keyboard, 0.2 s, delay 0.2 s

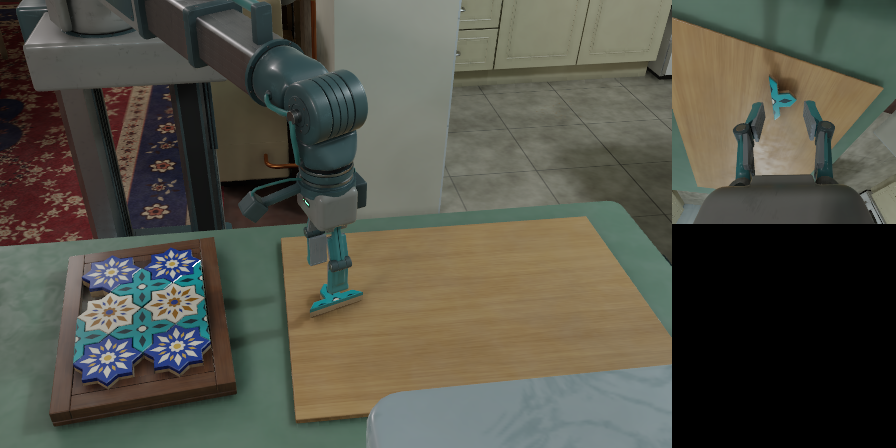R -13 568 689, 0 100 0, -43 0 90, 51. Camera 637, 0 59 81, 100 0 0

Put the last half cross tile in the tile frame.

> f1
